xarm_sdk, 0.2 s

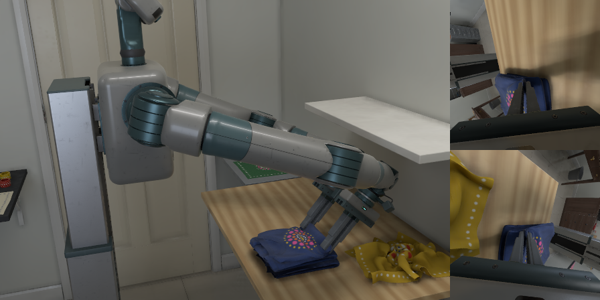R 543 -168 66, -67 -2 -75, -75 -2 67, 8. L 540 -26 65, -66 -2 -75, 75 2 -66, 7. Base. Camera -21 -1296 764, 23 93 -30, 97 -25 -5
right.set_servo_cartesian([543.1, -168.3, 65.9, 138.3, -0.2, -88.5])
right.set_gripper_position(54)
left.set_servo_cartesian([539.8, -26.4, 64.8, -138.7, 0.1, 91.4])
left.set_gripper_position(48)
base.move(0.0, 0.0, 0.0)

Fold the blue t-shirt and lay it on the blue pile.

right.set_servo_cartesian([539.6, -168.7, 67.3, 142.7, 0.0, -88.5])
right.set_gripper_position(32)
left.set_servo_cartesian([536.6, -26.0, 67.2, -142.7, -0.1, 91.4])
left.set_gripper_position(34)
base.move(0.0, 0.2, 0.0)
